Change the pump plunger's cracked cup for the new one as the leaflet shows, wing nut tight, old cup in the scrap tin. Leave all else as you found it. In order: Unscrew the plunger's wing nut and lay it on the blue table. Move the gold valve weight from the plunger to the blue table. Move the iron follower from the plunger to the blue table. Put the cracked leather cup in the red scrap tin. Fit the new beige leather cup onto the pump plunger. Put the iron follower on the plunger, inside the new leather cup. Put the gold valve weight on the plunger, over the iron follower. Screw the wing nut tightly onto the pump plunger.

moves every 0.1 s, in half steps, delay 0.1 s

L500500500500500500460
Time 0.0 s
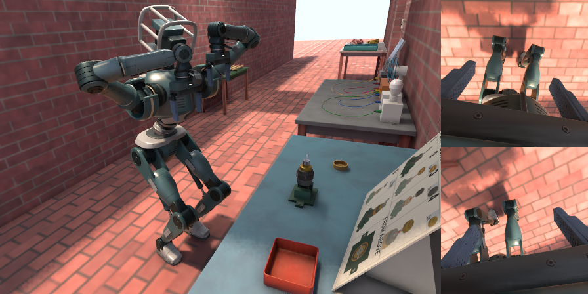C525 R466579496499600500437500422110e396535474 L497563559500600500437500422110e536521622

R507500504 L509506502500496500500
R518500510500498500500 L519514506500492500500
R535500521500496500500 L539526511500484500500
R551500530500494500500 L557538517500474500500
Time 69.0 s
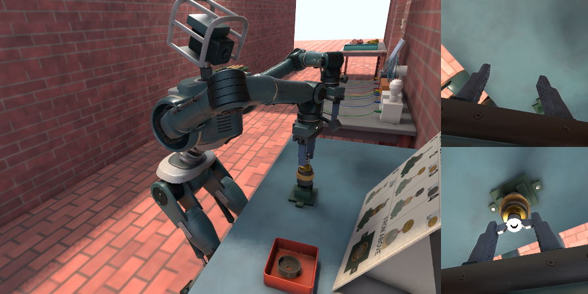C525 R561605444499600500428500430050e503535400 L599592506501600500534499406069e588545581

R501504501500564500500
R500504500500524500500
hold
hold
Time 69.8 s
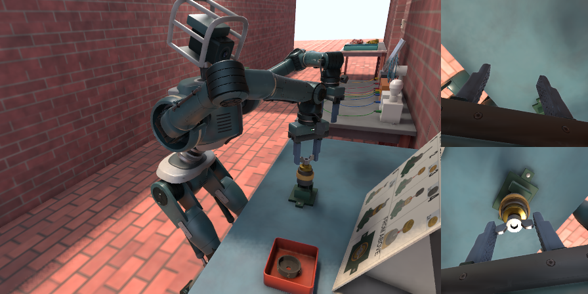C525 R561605444499600500404499472059e502532402 L599592506501600500534499406069e588545581

R500496503
R496488513
R488480522
R483484519
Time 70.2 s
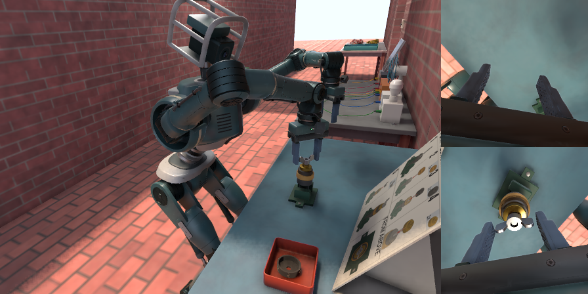C525 R561604445499600500404499472062e502531403 L599592506501600500534499406069e588545581

R481490509
R484496497
R494500483
R508502464501494501500e489506488
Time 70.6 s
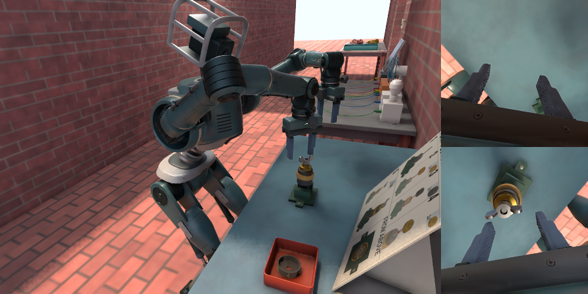C525 R557602447500600500404500473062e500529402 L599592506501600500534499406069e588545581

R517500448501488501500
R503500440500486500500
R482502446497484500500
R463500466497486500500
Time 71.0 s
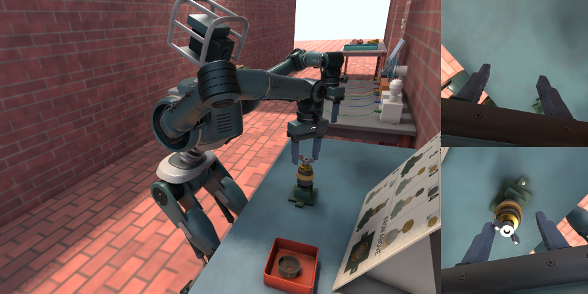C525 R558602437499600501406499465062e497532398 L599593506501600500534499406069e588545581

R451500491500486500500
R454500518500484500500
R465500541499484501500e496486507
R487500553499486501500e518486519
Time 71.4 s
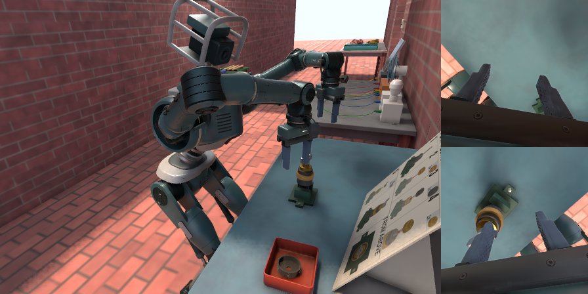C525 R549602435500600500411500455062e489532393 L599592506501600500534499406069e588545581

R510500552501486501500e532492524
R534502534501484501500
R550502513500484500500
R555500487501486499500
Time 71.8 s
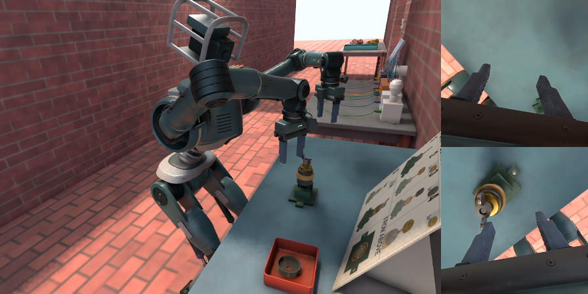C525 R551602444499600500417499445061e495530398 L599592506501600500534499406069e588545581

R551500465501486499500
R533500446500486500500
R510502439500486500500
R483502450500486500500e465504473
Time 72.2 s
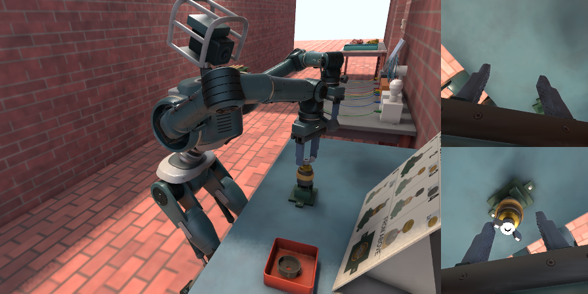C525 R561602438499600500423499436062e500535398 L599592506501600500534499406069e587545581

R462500468499484499500
R452498494499484499500
R450500517500486500500
R462500539499486501500
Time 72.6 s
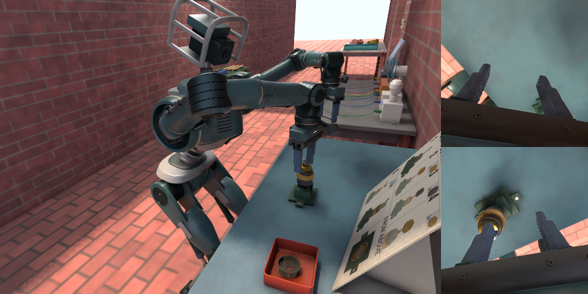C525 R554602431500600500432500427062e492535392 L599592506501600500534499406069e588545581

R481500550499486501500
R509500549501484501500
R534502537501484501500
R553502516500484500500e542504525
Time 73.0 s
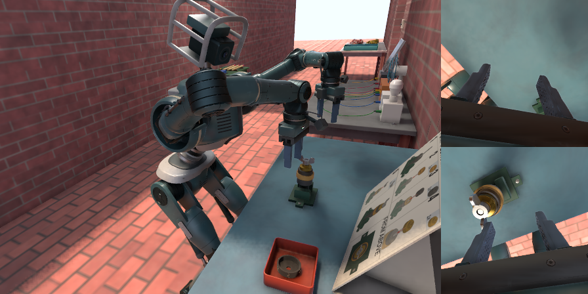C525 R550602440499600500440499420061e493534394 L599592506501600500534499406069e588545581

R561502493501486499500e536508519
R554500468501486499500
R539500451500486500500
R513502447500486500500
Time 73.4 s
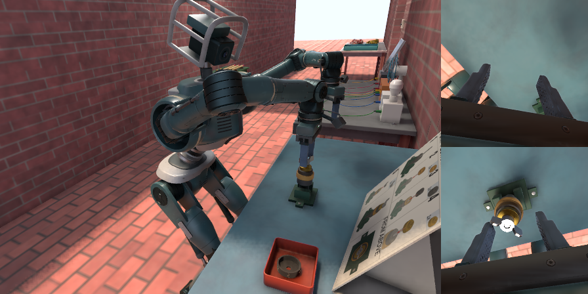C525 R562603439499600500450500413062e501536398 L599592506501600500534499406069e587545581

R485500451500486500500
R462500468499486499500
R450500490499486499500
R450500517500484500500
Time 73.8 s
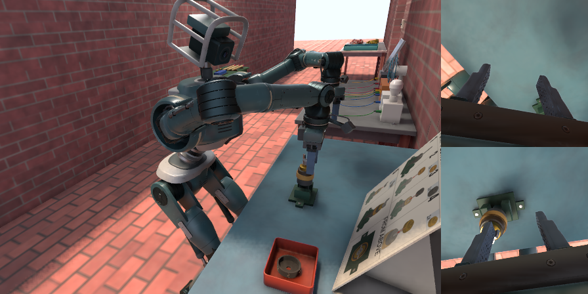C525 R560603429499600500460500408062e496539393 L599592506501600500534499406069e588545581

R459500536500484500500e487488499
R482500546500484500500e511488512
R509500549501486501500e531492523
R536502538500486503500
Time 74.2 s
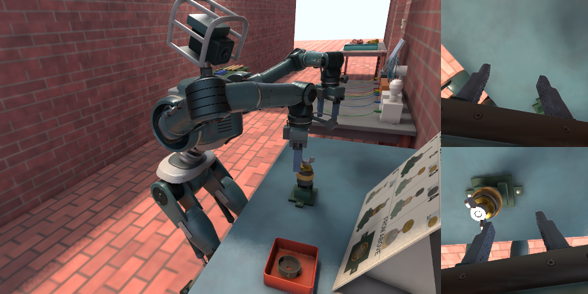C525 R552603435500600500471500404061e493537392 L599592506501600500534499406069e588545581

R552500520501484501500
R548500503503484500500
R534502493501486499500
R517504499
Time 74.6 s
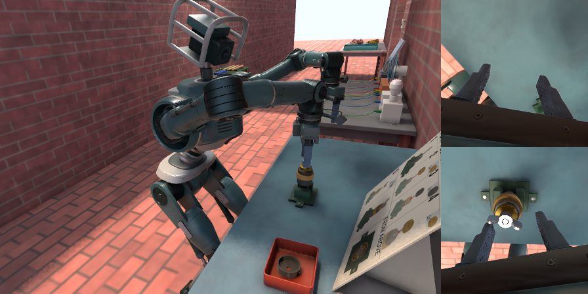C525 R561603440498600501482500402062e501538397 L599592506501600500534499406069e588545581

R503506508
R492510517
R488514522
R492512515
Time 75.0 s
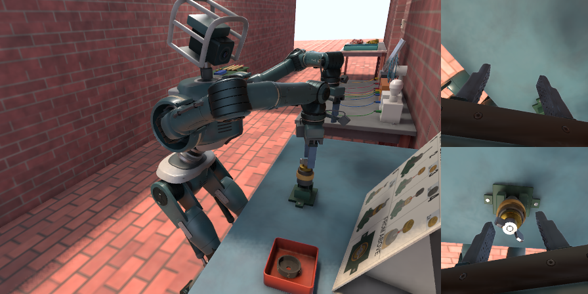C525 R562604442499600501485501401062e503539397 L599592506501600500534499406069e588545581

hold
hold
hold
R500500500500500500460
R500500500500500500460
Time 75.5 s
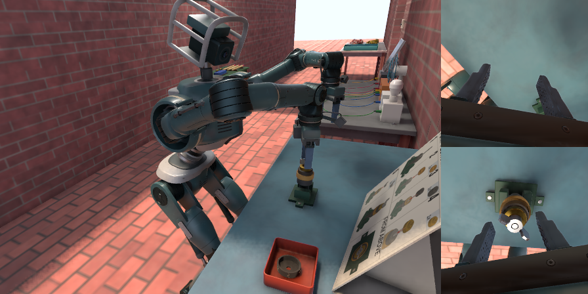C525 R561606444499600501485500401062e504540398 L599592506501600500534499406069e588545581

R500500500500500500460
R500500500500500500460
R500500500500500500460
R500500500500500500465
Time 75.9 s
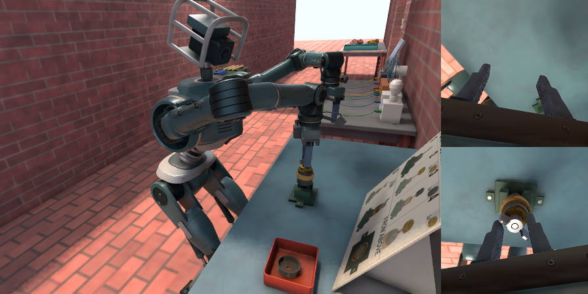C525 R561606444499600501485500401030e504540398 L599592506501600500534499406069e588545581

hold
hold
R500500500500518500500
R500500500500554500500
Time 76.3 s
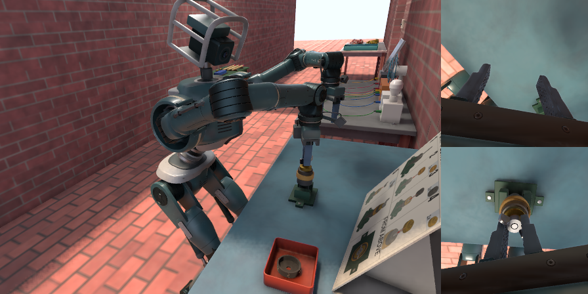C525 R561606443499600500483500401020e504540398 L599592506501600500534499406069e588545581

R500500500500578500500e496478510
R500500500500586500500
R499500499500586500500
R499500499499586501500e496478513
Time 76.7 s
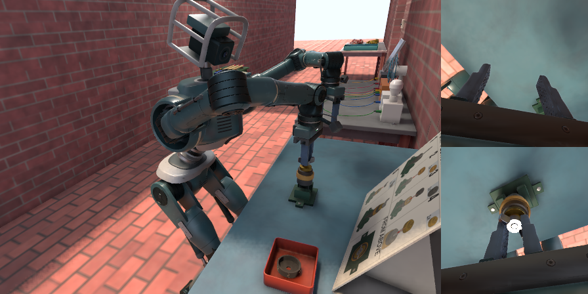C525 R561606443499600500432500427020e503536399 L599592506501600500534499406069e588545581

R499500499499586501500
R499500499500586500500
R499500499500580500500e497476516
R499500499500568500500
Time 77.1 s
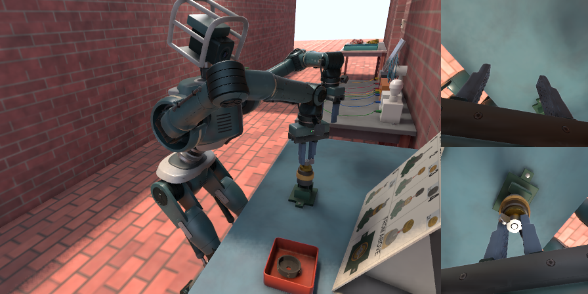C525 R561606443499600500401499483020e502532402 L599592506501600500534499406069e588545581

R499500499500558500500
R499500499500556500500
R500500497500546500500
R500500497499526501500
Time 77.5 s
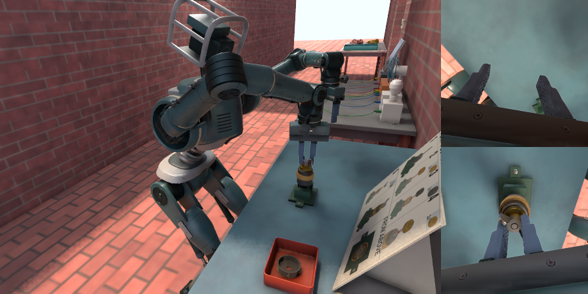C525 R561606443499600500402499520020e502528404 L599592506501600500534499406069e588545581

hold
R500500497500510500500
hold
R500500497500508500540
R500500497500508500540
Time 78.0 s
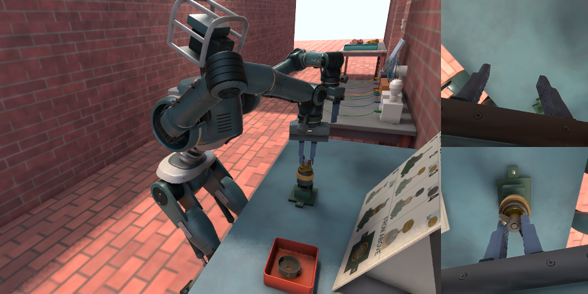C525 R561606443499600500404499528020e502527405 L599592506501600500534499406069e588545581

R499500499500508500540
R500498500500504500540
R500500500500502500535
R500500500
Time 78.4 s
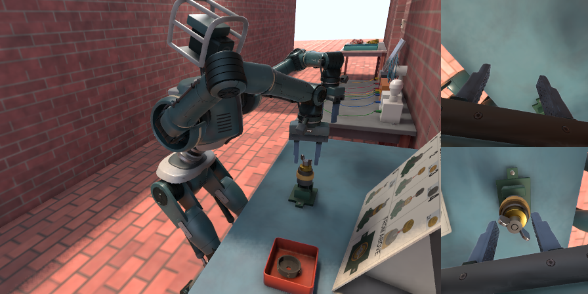C525 R561606443499600500405499531049e502527405 L599592506501600500534499406069e588545581

hold
hold
hold
hold
R500492500
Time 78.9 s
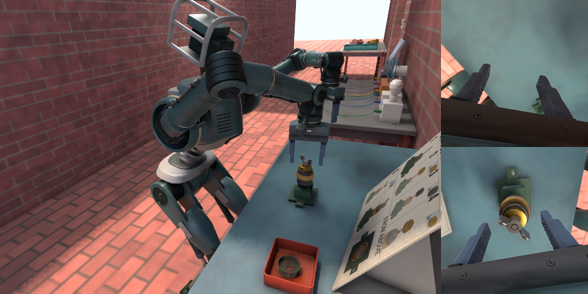C525 R561606443499600500405499531075e502527405 L599592506501600500534499406069e588545581

R500478500
R500456500e488482508
R499434499e481474509
R494418495e473474506
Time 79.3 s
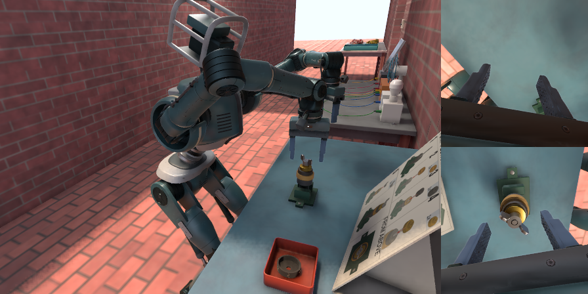C525 R561601443499600500405499531075e500525406 L599593506501600500534499406069e588545581

R488410486e466474502
R482412478e462476498
R477418471e462480495
R479436473e467486495
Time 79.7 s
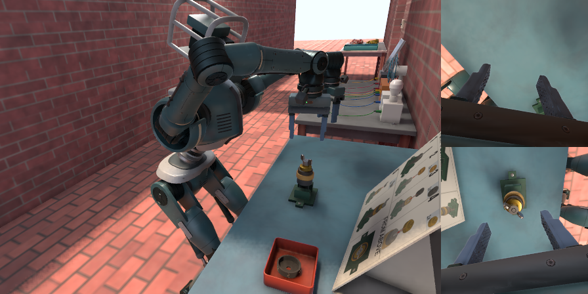C525 R559582440499600500405499531075e493520406 L599592506501600500534499406069e588545581

R485456481
R491476489
R497490494
hold
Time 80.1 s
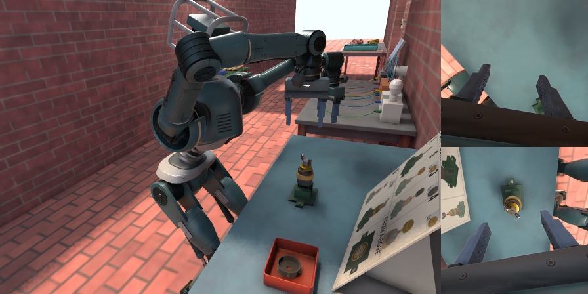C525 R555571436499600500405499531075e487517405 L599592506501600500534499406069e588545581

hold
hold
hold
hold
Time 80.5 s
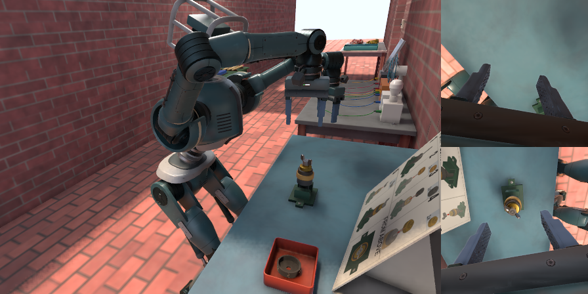C525 R555571435499600500405499531075e487517405 L599592506501600500534499406069e588545581

hold
hold
hold
hold
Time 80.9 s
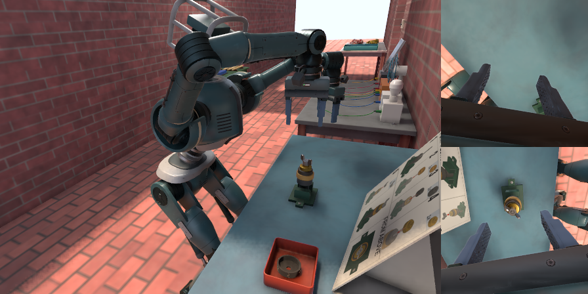C525 R555571435499600500405499531075e487517405 L599592506501600500534499406069e588545581

done
